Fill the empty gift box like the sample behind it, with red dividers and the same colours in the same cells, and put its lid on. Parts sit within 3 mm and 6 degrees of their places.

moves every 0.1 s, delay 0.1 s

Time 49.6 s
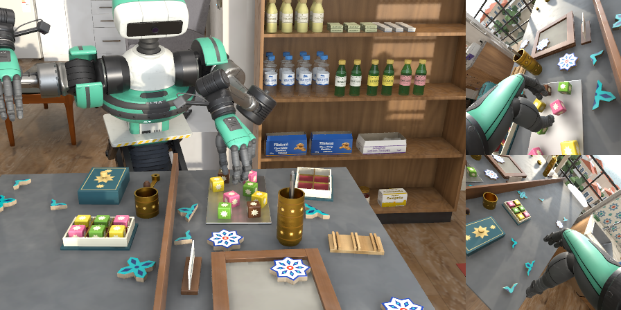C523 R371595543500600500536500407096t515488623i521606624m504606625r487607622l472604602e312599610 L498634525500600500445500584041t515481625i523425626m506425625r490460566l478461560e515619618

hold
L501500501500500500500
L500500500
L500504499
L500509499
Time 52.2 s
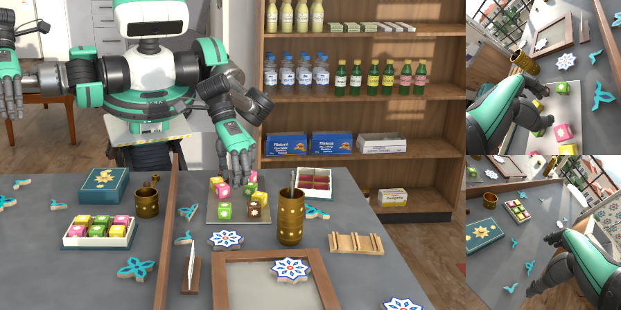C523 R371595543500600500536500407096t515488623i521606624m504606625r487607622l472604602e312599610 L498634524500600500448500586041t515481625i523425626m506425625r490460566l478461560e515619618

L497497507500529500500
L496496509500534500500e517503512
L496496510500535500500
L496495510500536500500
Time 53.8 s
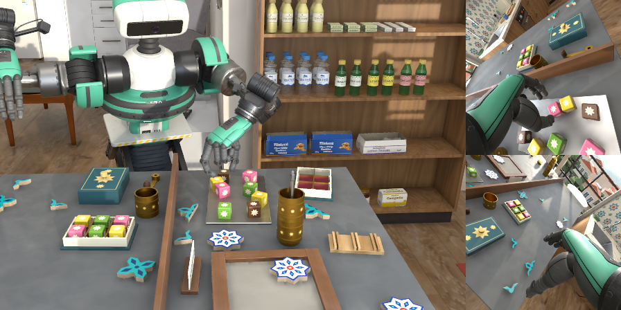C523 R371595543500600500536500407096t515488623i521606624m504606625r487607622l472604602e312598610 L492634537500600500588501547041t515481625i523425626m506425625r490460566l478461560e520618621

hold
L500506499
L501512498501500499500
L501516498
L500516499
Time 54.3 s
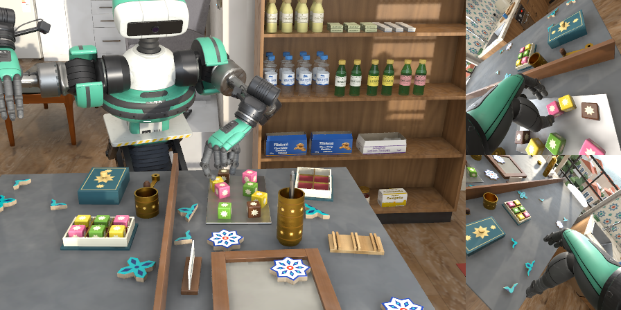C523 R371595543500600500536500407096t515488623i521606624m504606625r487607622l472604602e312598610 L492636536500600500588500547041t515481625i523425626m506425625r490460566l478461560e519619621

L500515500
L501513500
hold
L500502501
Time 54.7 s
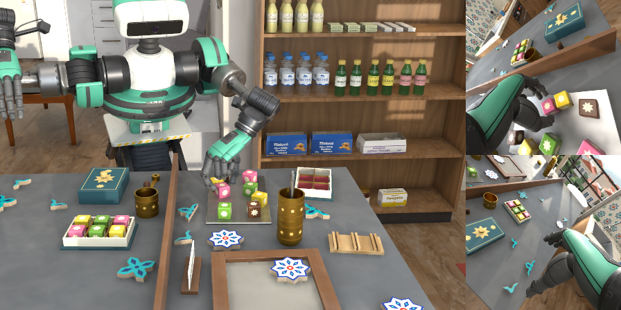C523 R371595543500600500536500407096t515488623i521606624m504606625r487607622l472604602e312598610 L492643536501600500588499547041t515481625i523425626m506425625r490460566l478461560e519622622

hold
hold
L500500500t500495500i500504500m500503500
Lt500493500i500506500m500505500
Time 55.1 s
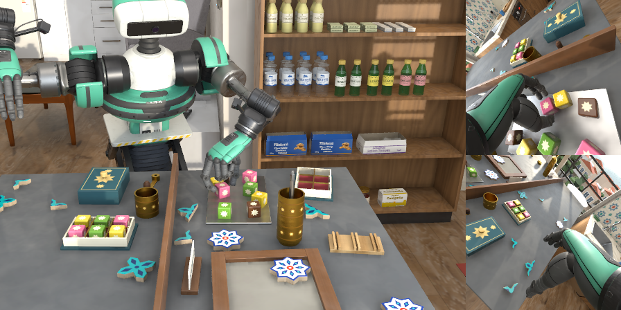C523 R371595543500600500536500407096t515488623i521606624m504606625r487607622l472604602e312598610 L492643536501600500588499547041t515481625i523425626m506425625r490460566l478461560e519622622

Lt500493500i500506500m500505500
Lt500494500i500506500m500505500
Lt500495500i500506500m500505500
Lt500500499i500501500m500505500
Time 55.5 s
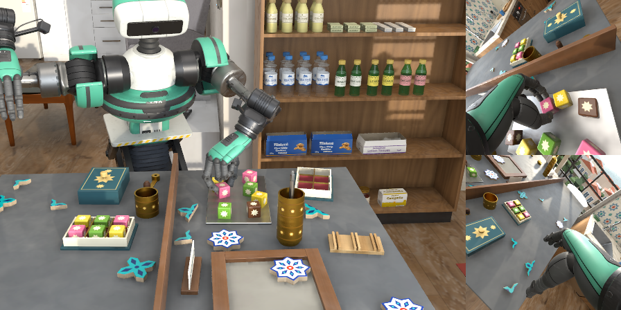C523 R371595543500600500536500407096t515488623i521606624m504606625r487607622l472604602e312598610 L492643536501600500588499547028t515474625i524432626m506431625r490460566l478461560e519622622

Lt500495498i500503499m500501499
Lt501490497i500505498m500502498r500499498l501500498
Lt501488498r500500497
Lm500503499r500500497l501500497
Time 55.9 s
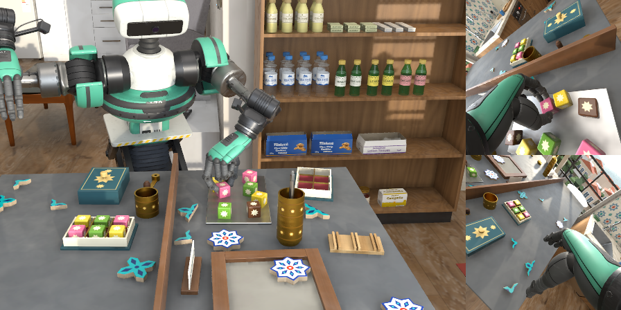C523 R371595543500600500536500407096t515488623i521606624m504606625r487607622l472604602e312598610 L492643536501600500588499547026t515473624i524433625m506432625r490460564l479461558e519622622

Lt501490498i499505499r500500497
Lt501491498i499506499m500504499r500500497l501500498
Lr500500497l501500498
L500498500
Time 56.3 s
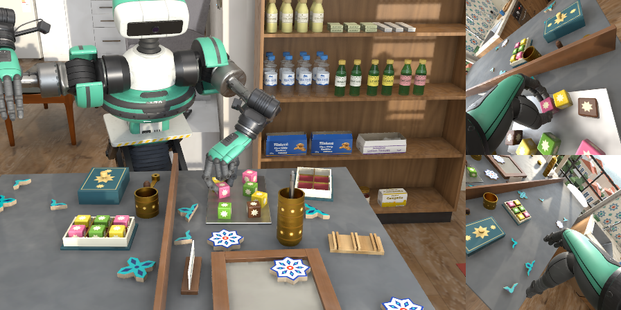C523 R371595543500600500536500407096t515488623i521606624m504606625r487607622l472604602e312598610 L492643536501600500588499547026t515473624i524433626m507431625r490460561l479461556e519622622

L500490500r500499497l500500498
L501481501
L506471504500497500500r500499497l500500498
L514467508500493500500
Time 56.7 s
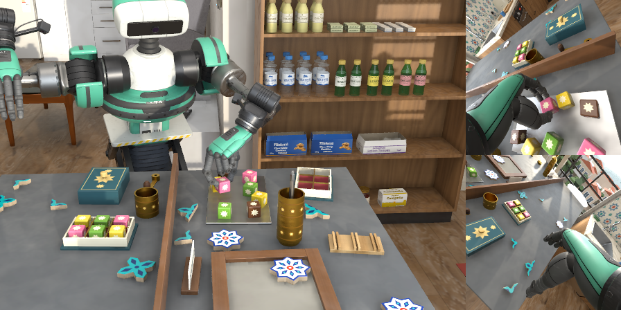C523 R371595543500600500536500407096t515488623i521606624m504606625r487607622l472604602e312598610 L493638536501600500588499547026t515473624i524433626m507431625r490459558l479461553e519621621

L530474515500486500500e525497516
L544485520500480501500t502491498r499499499l500499499
L551495524500476501500
L552496524500476500500
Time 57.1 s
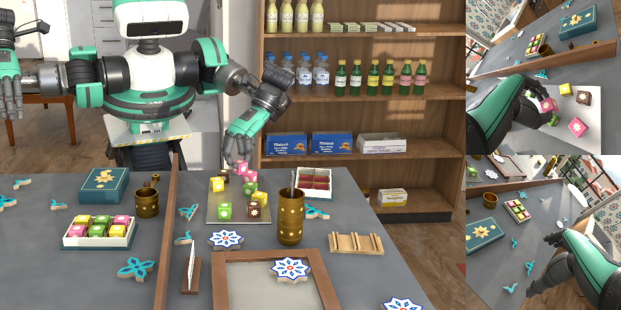C523 R371595543500600500536500407096t515488623i521606624m504606625r487607622l472604602e312599610 L508629544500600500573500568026t515473624i524433626m507432625r490459557l478460552e531621630

L551497525500476500500r500498499l500499499
L551497525500476500500
L551498525500475500500
L551498524500476500500
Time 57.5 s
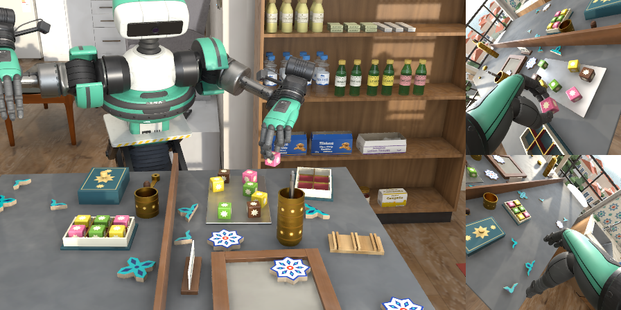C523 R371595543500600500536500407096t515488623i521606624m504606625r487607622l472604602e312599610 L529628554500600500545500589026t516473625i524433626m507432625r490457556l478459551e542624645

L548499523500477500500
L542501520501480500500
L528507513501487500500
L514512507500493500500
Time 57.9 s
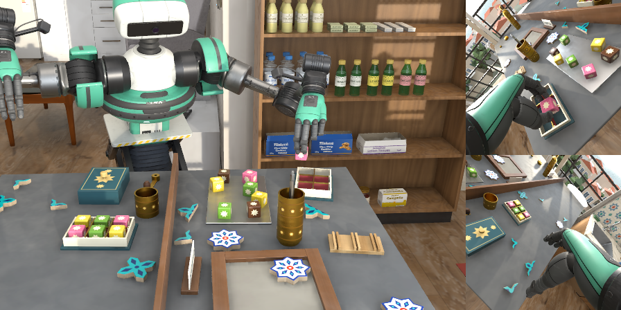C523 R371595543500600500536500407096t515488623i521606624m504606625r487607622l472604602e312599610 L546629562500600500519500598026t516473625i524433626m507432625r490457556l478459551e547625655

L504511502
hold
L500500500
hold
L500501500
L500507500500499500500
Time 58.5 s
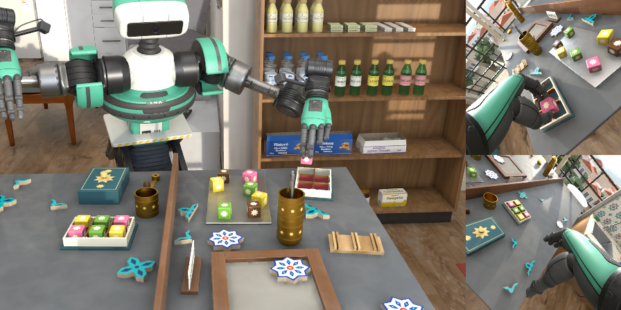C523 R371595543500600500536500407096t515488623i521606624m504606625r487607622l472604602e312599610 L547632563500600500517500599026t516473625i524433626m507432625r490457556l478459551e547626657

L500514500500498500500
L500519500500498500500e501505509
L500520501
L500518501
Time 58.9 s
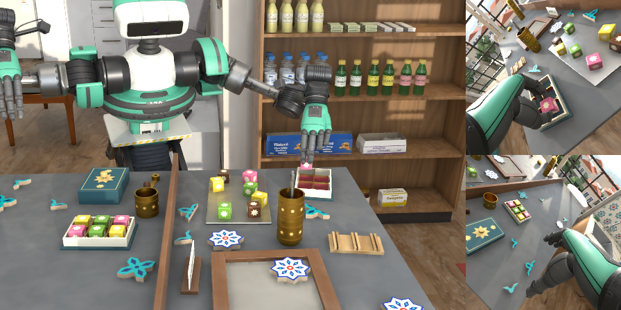C523 R371595543500600500536500407096t515488623i521606624m504606625r487607622l472604602e312598610 L547638562500600500515500599026t516473625i524433626m507432625r490457556l478459551e547628660

L500516500
L500509500
L500503500
hold
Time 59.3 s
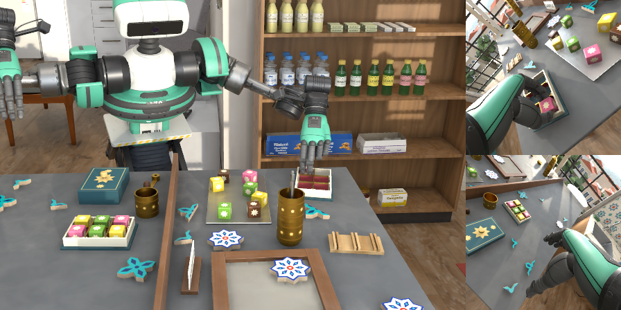C523 R371595543500600500536500407096t515488623i521606624m504606625r487607622l472604602e312599610 L547643563500600500515500599026t516473625i524433626m507432625r490457556l478459551e547630662

hold
Lt500495499i499503499m500502499
Lt500499500i500500501m500501500
Lt500501500i500499500m500499500
Lt500501500i500498500m500498500
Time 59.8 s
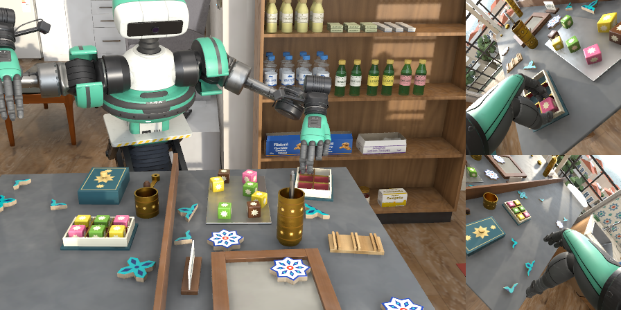C523 R371595543500600500536500407096t515488623i521606624m504606625r487607622l472604602e312599610 L547643563500600500515500599027t515474625i524432626m507431625r490457556l478459551e547630662

Lt500502500i500497500m500497500
Lt500502500i500497500m500497500
Li500497500m500499500
Li500497500m500501500
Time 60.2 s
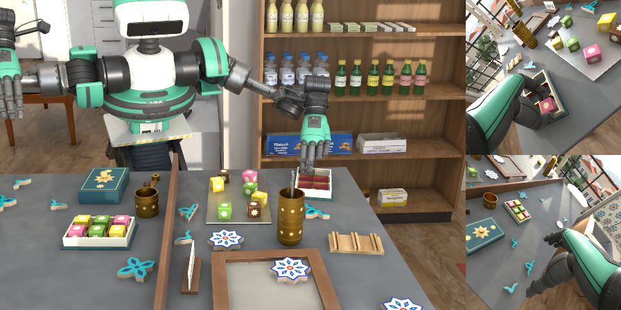C523 R371595543500600500536500407096t515488623i521606624m504606625r487607622l472604602e312599610 L547643563500600500515500599032t515476625i524430626m507428625r490457556l478459551e547630662

L500495500500499500500i500497500
L499484500t500501500r500501501l500501501
L489476497500497500500i500500499r500502504l500500502
L472475492500494500500i500501500l500501503
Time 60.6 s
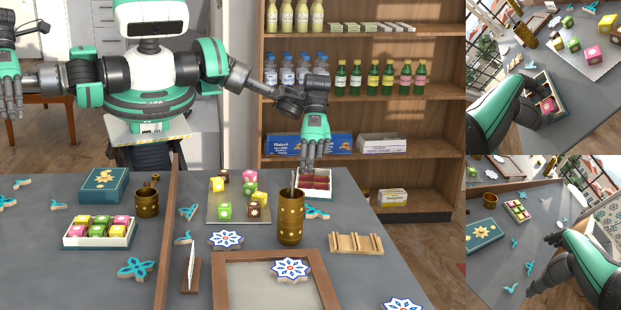C523 R371595543500600500536500407096t515488623i521606624m504606625r487607622l472604602e312599610 L547639562500600500513500599034t515477625i524427626m507429625r490458556l478459551e547628660

L456481487500491500500i500502500r500501507l501501506
L445487484500488500500r500501505l501501504
L441493483500487500500r500501505l500500503
L440494482500487500500r500500502l500500502
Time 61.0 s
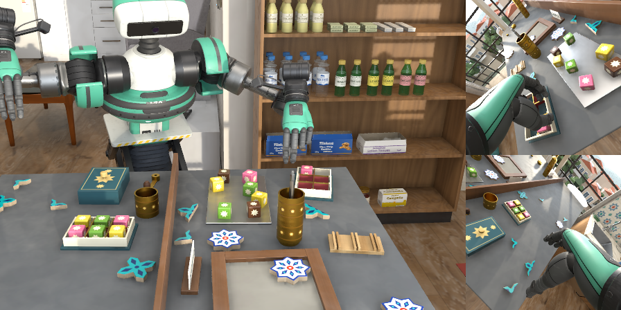C523 R371595543500600500536500407096t515488623i521606624m504606625r487607622l472604602e312598610 L532633558500600500502500600033t515478625i524429626m507430625r490459563l478460557e545628653

L440494482500487500500r500500502
L440494483500487500500
L442495484500487500500l501500501
L445496484500488500500
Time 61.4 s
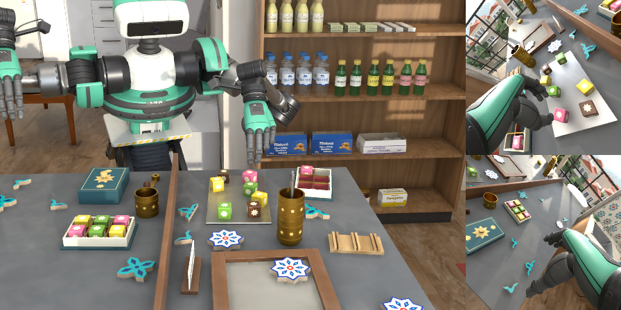C523 R371595543500600500536500407096t515488623i521606624m504606625r487607622l472604602e312598610 L505631550500600500481500598033t515478625i524429626m507430625r490460566l478460558e533627635

L456501487499490500500e475495474
L473510492499494500500e486500488
L488513497500497500500
L497508499500499501500
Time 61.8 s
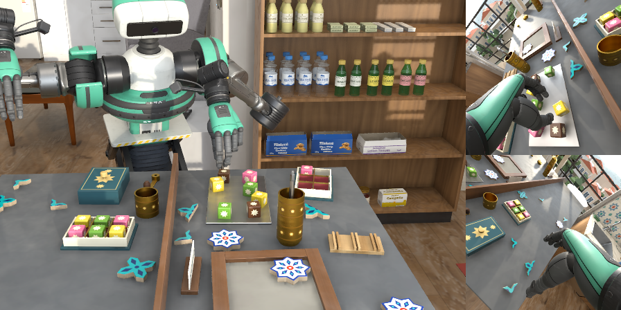C523 R371595542500600500536500407096t515488623i521606624m504606625r487607622l472604602e312598610 L490632545501600500469501595033t515478625i524429626m507430625r490460566l479460559e526626628

hold
hold
hold
L499506501t500504500i500496500m500496500
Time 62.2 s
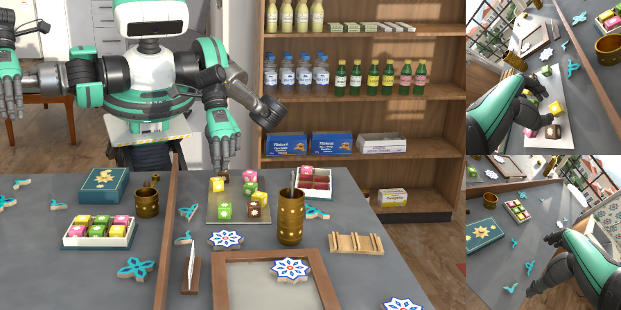C523 R371595543500600500536500407096t515488623i521606624m504606625r487607622l472604602e312598610 L489634545500600500469500595033t515478625i524429626m507430625r490460566l479460559e525627628

L499513501
L499517500
L499516500
L500515500
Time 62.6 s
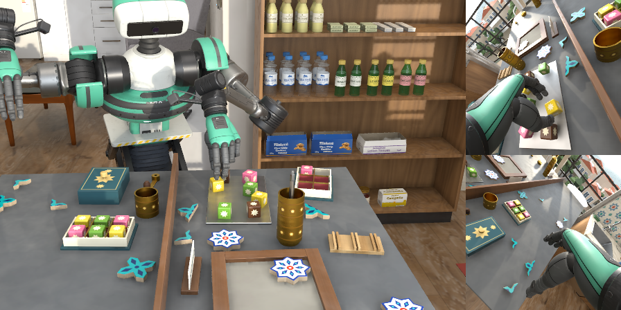C523 R371595543500600500536500407096t515488623i521606624m504606625r487607622l472604602e312598610 L488639545500600500469500595040t515481625i524425626m507426625r490460566l479460559e525629629

L500512501
L500507500
L500503500
hold
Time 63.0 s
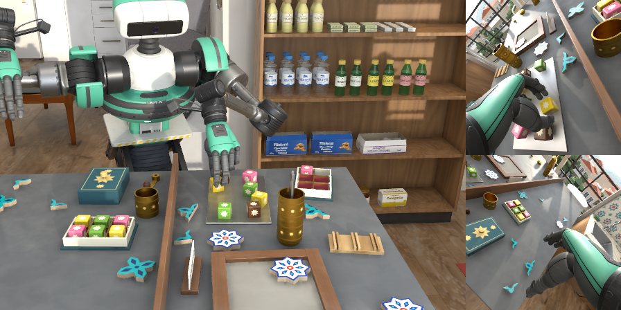C523 R371595543500600500536500407096t515488623i521606624m504606625r487607622l472604602e312598610 L488643545500600500469500595041t515481625i524425626m507426625r490460566l479460559e526632631

hold
Lt500495500i500503500m500503500
Lt500493500i500506500m500505500
Lt500493500
Lt500494500i500506500m500505500
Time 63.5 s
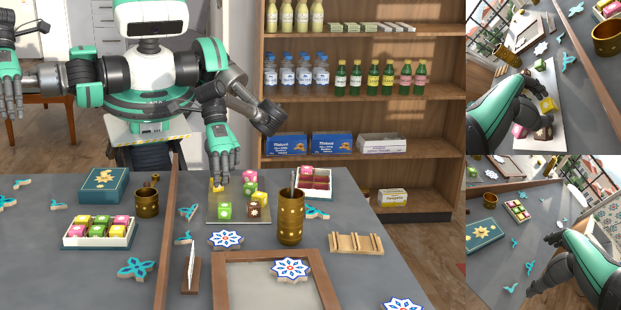C523 R371595543500600500536500407096t515488623i521606624m504606625r487607622l472604602e312598610 L488643545500600500469500595032t515476625i524429626m507429625r490460566l479460559e526632631

Lt500495500i500506500m500505500
Lt500500499i500501500m500505500
Lt500495498i499502499m499501499
Lt501489497i499503498m499502498r500500497l500500498
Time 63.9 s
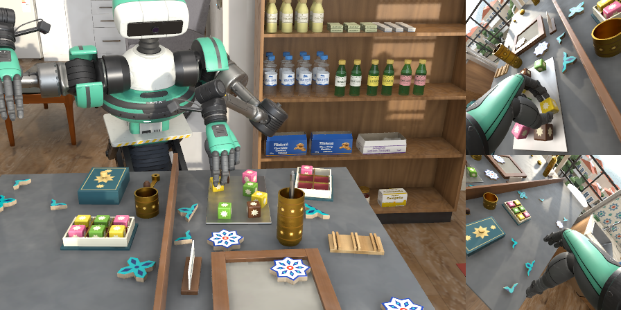C523 R371595543500600500536500407096t515488623i521606624m504606625r487607622l472604602e312598610 L488643545500600500469500595027t515475625i524433626m507433626r490460566l479460559e526632631

Li499504499
Lm500503499r500500497l501500497
Lr500500497
Lt501492498i500506499m500504499r500500497l501499498
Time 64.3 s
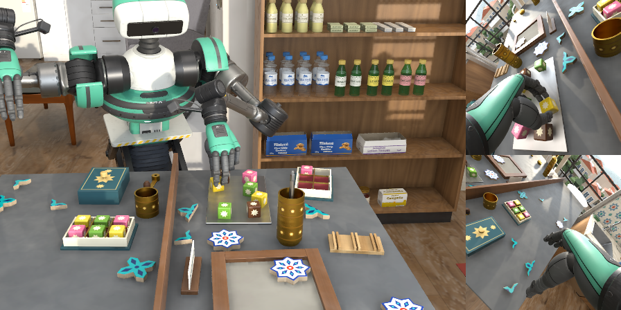C523 R371595543500600500536500407096t515488623i521606624m504606625r487607622l472604602e312598610 L488643545500600500469500595026t515473624i523432625m506432625r490460563l479460557e526632631

Lr500500497l500500498
L500497501
L500489501i499505499r500499497l500500498
L502479500
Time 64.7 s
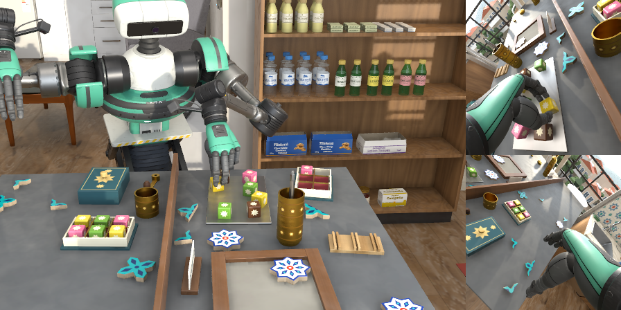C523 R371595543500600500536500407096t515488623i521606624m504606625r487607622l472604602e312598610 L488643545500600500469500595026t515473624i524432626m506432625r490460560l479460554e526632631

L510470499500502500500
L521467499500505500500t500491498r500499498l500499498
L539477498500510500500
L554490497500514500500
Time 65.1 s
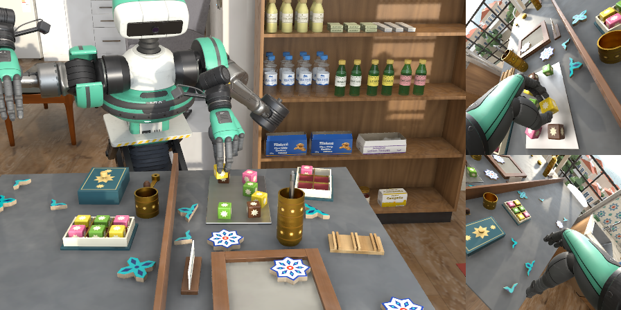C523 R371595543500600500536500407096t515488623i521606624m504606625r487607622l472604602e312598610 L492633544500600500472500596026t515473624i524432626m506432625r490459558l479460552e527627629

L561499497501515500500r499499499l500499499
L561499497500515500500e521493520
L561499497500515500500
L561499497499515499500
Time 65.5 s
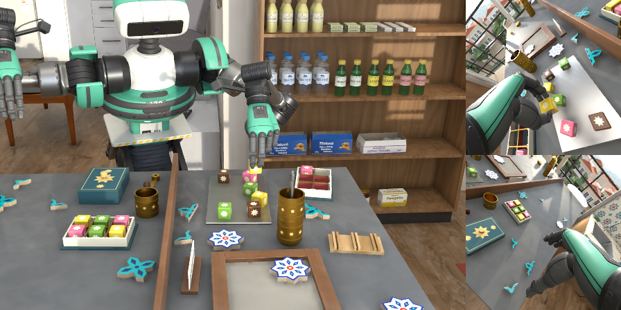C523 R371595543500600500536500407096t515488623i521606624m504606625r487607622l472604602e312598610 L518630543500600501494499600026t514473624i524432626m506432625r490458556l478458551e537624638

L557501497500515499500
L551503497500514500500
L535509498500509500500
L519514499499505499500
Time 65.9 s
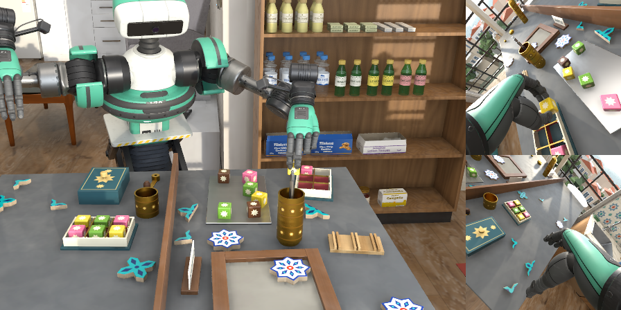C523 R371595543500600500536500407096t515488623i521606624m504606625r487607622l472604602e312598610 L541631542499600501514499599026t514473624i524432626m506432625r490458556l478458551e539620639

L507511500
hold
hold
hold
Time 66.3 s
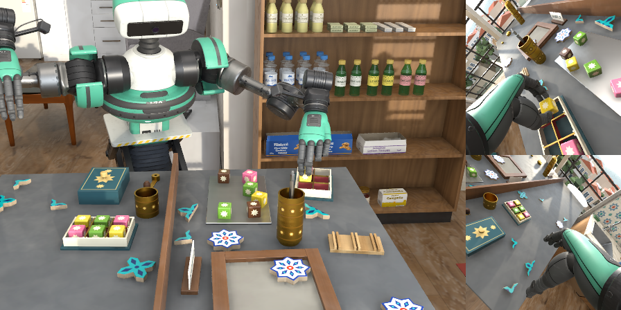C523 R371595543500600500536500407096t515488623i521606624m504606625r487607622l472604602e312598610 L544635542500600500517500599026t514473624i524432626m506432625r490458556l478458551e539621640

hold
L500508500499498502500
L500516500497497503500
L500521500
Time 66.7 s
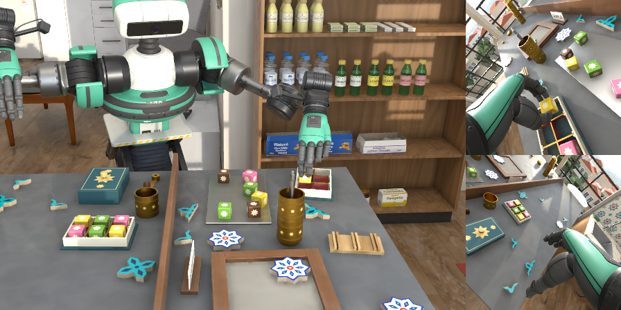C523 R371595543500600500536500407096t515488623i521606624m504606625r487607622l472604602e312598610 L544638542498600498515502599026t514473624i524432626m506432625r490458556l478458551e539624641

L499519500
L499512500
Lt502492499r500499500
hold
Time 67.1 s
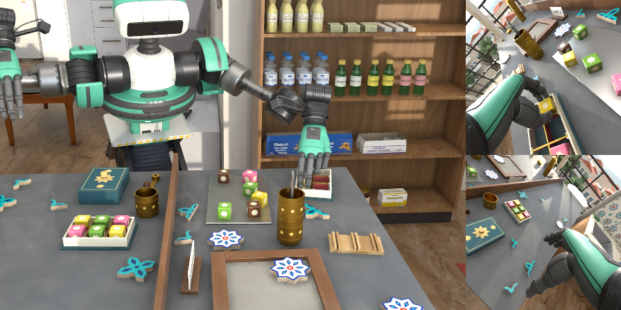C523 R371595543500600500536500407096t515488623i521606624m504606625r487607622l472604602e312598610 L543643542498600497514503599026t514473624i524432626m506432625r490458556l478458551e539627643

hold
hold
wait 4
Lt500495499i500503499m500502499
Lt500499500i500501500m500501500
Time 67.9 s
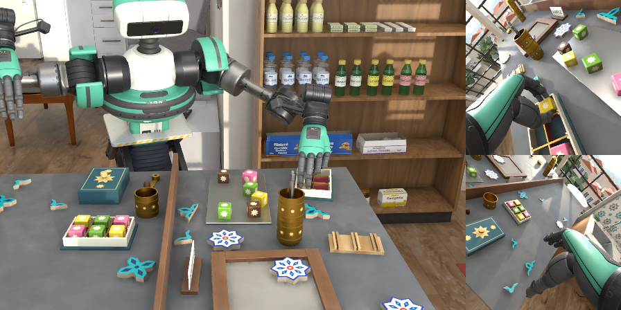C523 R371595543500600500536500407096t515488623i521606624m504606625r487607622l472604602e312598610 L544643542498600497514503599026t515473625i524432626m506432625r490457556l478458551e539627643

Lt500501500i500499500m500499500
Lt500502500i500498500m500498500
Lt500502500i500497500m500497500
Lt500502500
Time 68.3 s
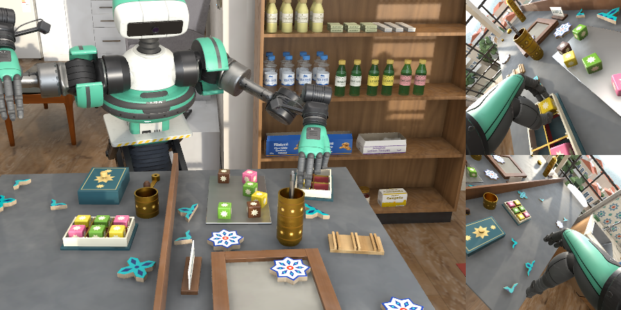C523 R371595543500600500536500407096t515488623i521606624m504606625r487607622l472604602e312598610 L543643542498600497514503599030t514475625i524430626m506430625r490457556l478458551e539627643

Lm500499500
Lt500502500m500501500r500501502l500501501
L500495500r500500504l501503503
L500486500t501501500r500501505l500501504
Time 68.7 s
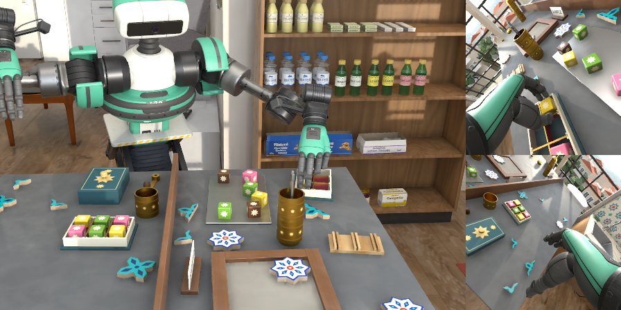C523 R371595543500600500536500407096t515488623i521606624m504606625r487607622l472604602e312598610 L543643542498600497514503599033t514477625i524429626m506429625r490458557l478459551e539627643

L495478498500495500500r500501503l500501503
L486475493500484500500r500503504l501501506
L478479487500475500500
L473487484501469500500r500501503
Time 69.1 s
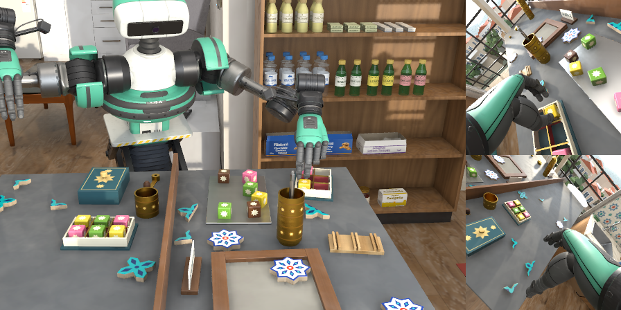C523 R371595543500600500536500407096t515488623i521606624m504606625r487607622l472604602e312598610 L539634539498600497495503600033t515478625i524429626m506430625r490460563l479461558e538623639

L470492483501466500500i500501500r500500502
L470495483501465500500r500500502
L470494483501465500500
L470495483501464500500e469484468
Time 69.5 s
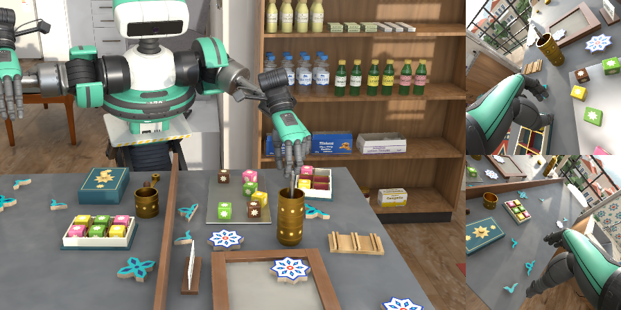C523 R371595543500600500536500407096t515488623i521606624m504606625r487607622l472604602e312598610 L529632533499600498454501589033t515478625i524430626m506430625r490460565l479461559e532622632

L471495483501465500500
L473496484501467500500
L477500487501473500500
L485509492500483500500
